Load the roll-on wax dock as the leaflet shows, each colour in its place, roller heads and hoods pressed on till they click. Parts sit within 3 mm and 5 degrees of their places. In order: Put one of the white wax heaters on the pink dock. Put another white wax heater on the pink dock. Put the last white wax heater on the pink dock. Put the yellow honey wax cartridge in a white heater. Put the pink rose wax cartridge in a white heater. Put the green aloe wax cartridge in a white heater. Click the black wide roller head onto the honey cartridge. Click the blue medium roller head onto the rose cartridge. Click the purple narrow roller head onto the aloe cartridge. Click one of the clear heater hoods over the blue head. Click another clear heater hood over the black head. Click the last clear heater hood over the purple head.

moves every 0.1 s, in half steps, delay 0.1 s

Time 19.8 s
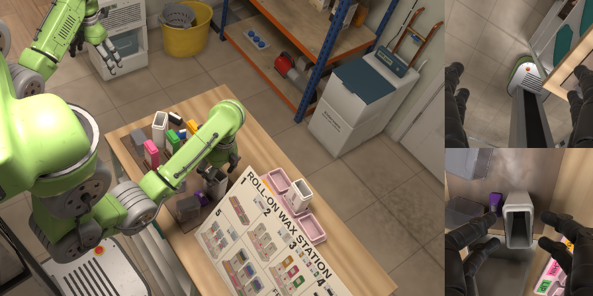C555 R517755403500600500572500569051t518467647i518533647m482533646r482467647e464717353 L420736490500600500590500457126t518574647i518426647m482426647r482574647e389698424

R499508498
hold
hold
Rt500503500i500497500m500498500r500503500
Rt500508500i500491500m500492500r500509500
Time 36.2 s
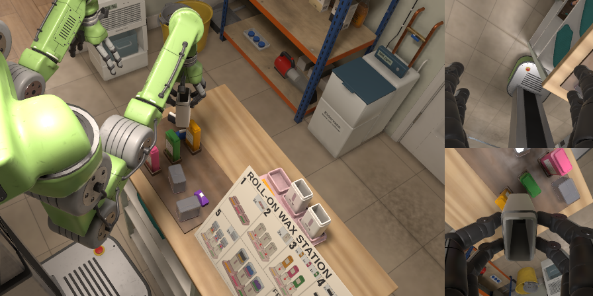C555 R493721441500600500400500501033t519477645i518526646m482525646r482476645e463682374 L420736491500600500590500457126t518574647i518426647m482426647r482574647e389699424

R603514456499480498500
R603514456499480498500
R602514455501482497500
R602512455502482499500
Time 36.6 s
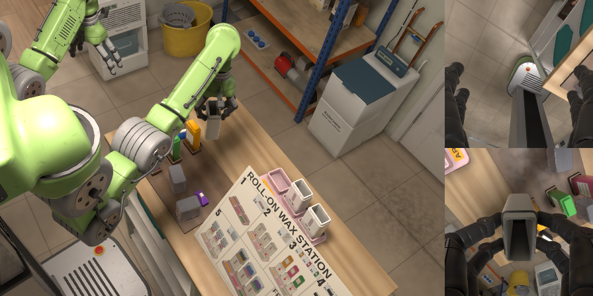C555 R515724433500600500401500487033t519477645i518526646m482525646r482476645e472681372 L420736491500600500590500457126t518574647i518426647m482426647r482574647e389699424

R603514456502482499500
R603512456499480498500
R603514456501480497500
R601516458501482497500
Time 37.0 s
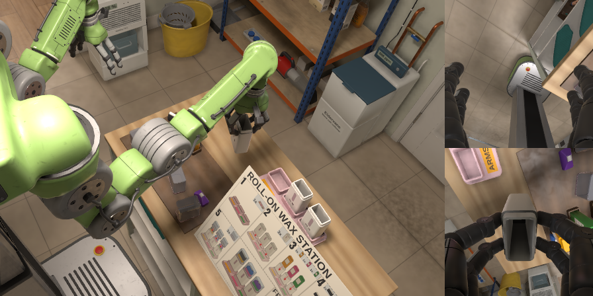C555 R536727425499600500403499474033t519477645i518526646m482525646r482476645e483680372 L420736491500600500590500457126t518574647i518426647m482426647r482574647e389699424

R600520459501482497500e562504500 Le501498502
R593526460501482497500e562504500
R584536464502484499500e557504499
R568548469501488497500
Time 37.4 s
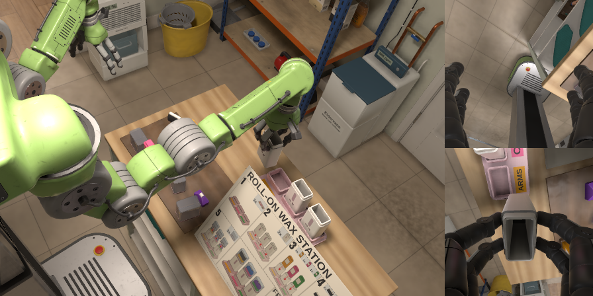C555 R557732417499600500408499461033t519477645i518526646m482525646r482476645e496680372 L420736491500600500590500457126t518574647i518426647m482426647r482574647e389699424

R552558478501490497500
R533558485
R514548493
R502530499
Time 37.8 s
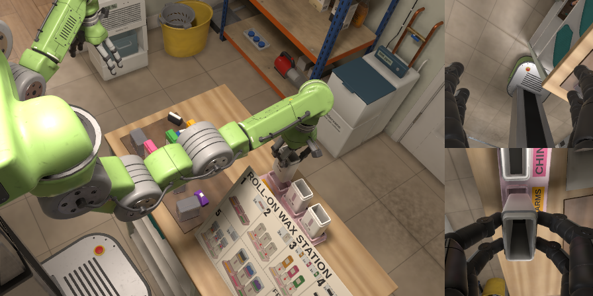C555 R569744412499600499411499455033t519477645i518526646m482525646r482476645e504682371 L420736490500600500590500457126t518574647i518426647m482426647r482574647e389699424

R497514499501500497500
hold
hold
hold
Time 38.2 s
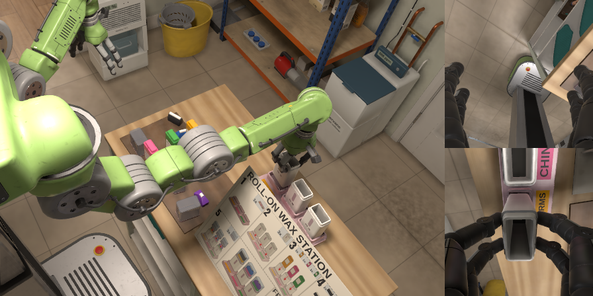C555 R570748412500600500411500455033t519477645i518526646m482525646r482476645e504684371 L420736490500600500590500457126t518574647i518426647m482426647r482574647e389699424

hold
hold
R496498501
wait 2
R496496498
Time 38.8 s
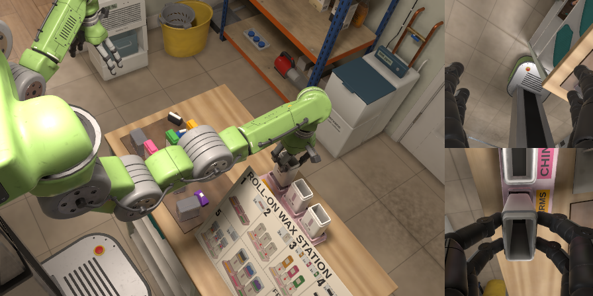C555 R570748412500600500411500455033t519477645i518526646m482525646r482476645e504684371 L420736490500600500590500457126t518574647i518426647m482426647r482574647e389699424

hold
R497498499
R496508498500498500500
R496518498
R495526496498498501500
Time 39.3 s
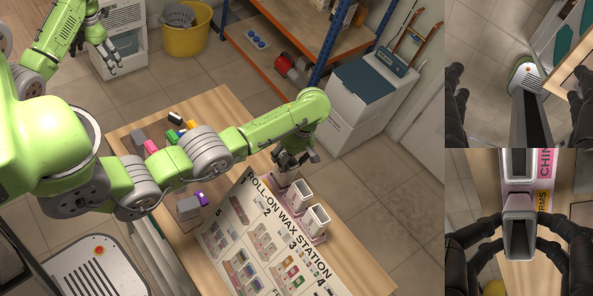C555 R570749412500600500411500454033t519477645i518526646m482525646r482476645e504685371 L420736490500600500590500457126t518574647i518426647m482426647r482574647e389699424

R498526497
R497526499
R499524498
R497514499
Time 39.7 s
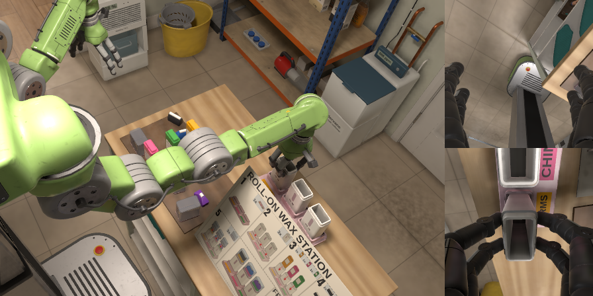C555 R570755412499600499412499453033t519477645i518526646m482525646r482476645e504687372 L420736490500600500590500457126t518574647i518426647m482426647r482574647e389699424

hold
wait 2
R496502498t500526489i500461481m500462482r500536484
Rt500510497i500484495m500484495r500515496
Rt500499500i500500501m500500501r500500501
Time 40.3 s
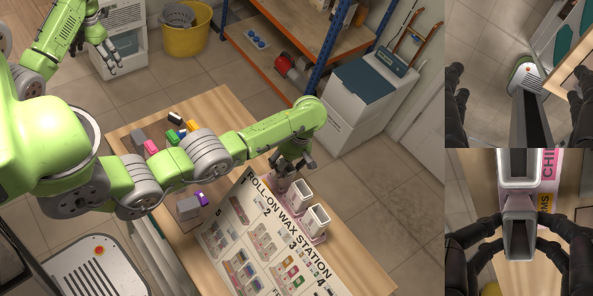C555 R570757412500600499412499453033t519477645i518526646m482525646r482476645e504688372 L420736490500600500590500457126t518574647i518426647m482426647r482574647e389699424

Rt500499500i500501500m500501500r500499500
Rt500499500i500502500m500501500r500499500
Rt500499500i500502500m500502500r500499500
Rt500496500i500504500m500504500r500496500
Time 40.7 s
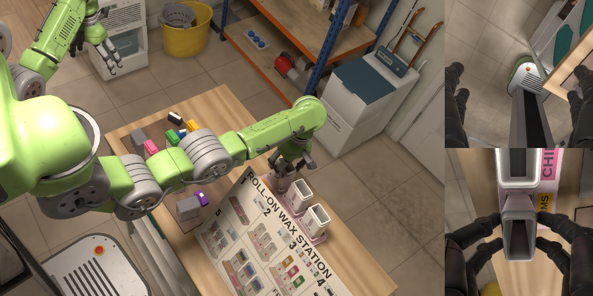C555 R569757412500600499412499453039t519474646i518528646m482527646r482473646e504688372 L420736490500600500590500457126t518574647i518426647m482426647r482574647e389699424

Rt500494500i500504500m500505500r500495500
Rr500495500
R499496498
R499496498
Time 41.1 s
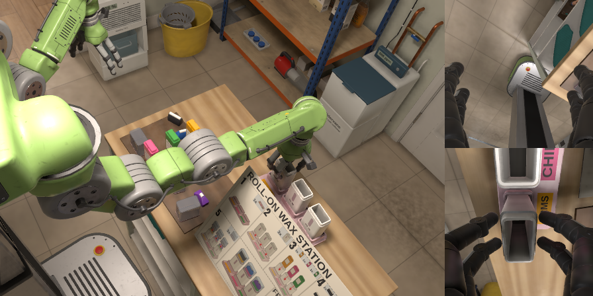C555 R569757412500600499412499453048t519468646i518532646m482532646r482468646e504688372 L420736490500600500590500457126t518574647i518426647m482426647r482574647e389699424

R499482498t500500501
R499466498
R497450499
R491444501t500502500i500498500m500498500r500502500
